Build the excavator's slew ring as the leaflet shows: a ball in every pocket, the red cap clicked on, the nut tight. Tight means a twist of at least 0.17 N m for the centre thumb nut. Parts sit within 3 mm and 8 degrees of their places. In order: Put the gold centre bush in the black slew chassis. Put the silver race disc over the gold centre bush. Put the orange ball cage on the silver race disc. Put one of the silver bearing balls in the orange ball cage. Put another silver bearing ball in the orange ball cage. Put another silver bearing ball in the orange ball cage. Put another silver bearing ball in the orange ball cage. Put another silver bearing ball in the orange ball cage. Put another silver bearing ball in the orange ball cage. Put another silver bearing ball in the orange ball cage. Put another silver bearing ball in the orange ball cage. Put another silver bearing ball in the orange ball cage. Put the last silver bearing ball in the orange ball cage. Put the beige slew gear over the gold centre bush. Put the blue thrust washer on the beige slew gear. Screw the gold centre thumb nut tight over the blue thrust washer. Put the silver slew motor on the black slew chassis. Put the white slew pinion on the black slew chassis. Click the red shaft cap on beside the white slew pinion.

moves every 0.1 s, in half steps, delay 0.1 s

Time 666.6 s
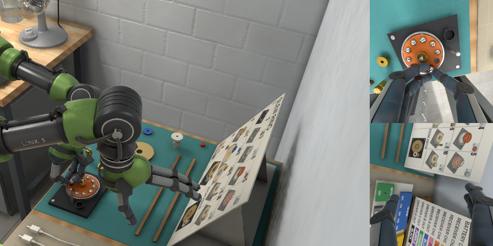C539 R505655378562578504578438505126t500425646i512574647m488574647e399617371 L444704435499600500438500422002t500510646i512488647m488495646e378626479

hold
hold
Lt500499500i500502499
Lt500501500i500501500
Lt500502500i500498500m500498500
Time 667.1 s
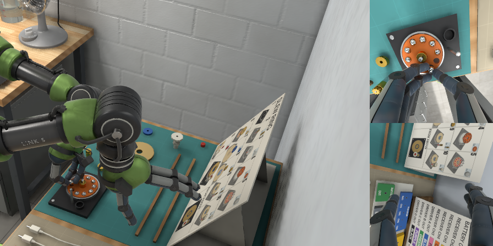C539 R505655378562578504578438505126t500425646i512574647m488574647e399617371 L444704435499600500438500422002t500511646i512487647m488495646e378626479

Lt500503500i500497500m500497500
Lt500504500i500496500m500495500
Lm500494500
Li500500499m500494501
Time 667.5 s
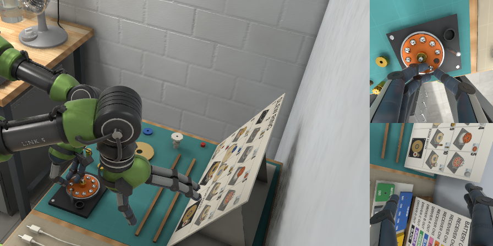C539 R505655378562578504578438505126t500425646i512574647m488574647e399617371 L444704435499600500438500422008t500514646i512485647m488492646e378626479

hold
L498490501
L501476504502498499500i500501500
L507462522502490499500t500502499i500498500m500496500
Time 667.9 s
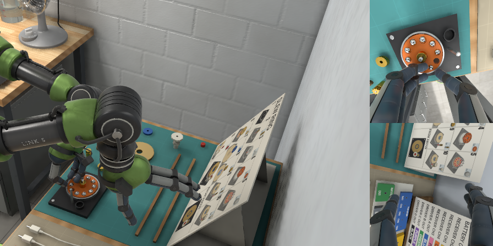C539 R505655378562578504578438505126t500425646i512574647m488574647e399617371 L444704435499600500438500422013t500516646i512485646m488487647e378626479

L519452551500478500500
L534456583499468498500t500502500m500497500
L545468607500462500500
L553484621502458499500
